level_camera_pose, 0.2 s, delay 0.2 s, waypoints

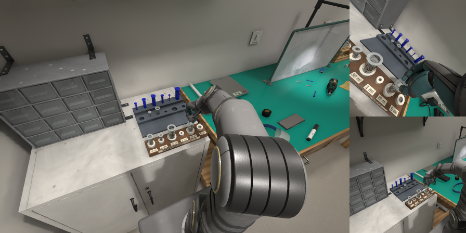R 71 498 468, 0 100 0, -39 0 92, 11, tips 13 27 104, 20 51 105, 6 52 105. Base. Head -24 46. Camera 603, 0 72 70, 100 0 0
R518625367500600500461500592011t500500500i500500500m500500500 B500500500 E500500

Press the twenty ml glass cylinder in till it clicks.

R518629367500600501461499592010t500500501i500501500m500499501 B501500500 E503497
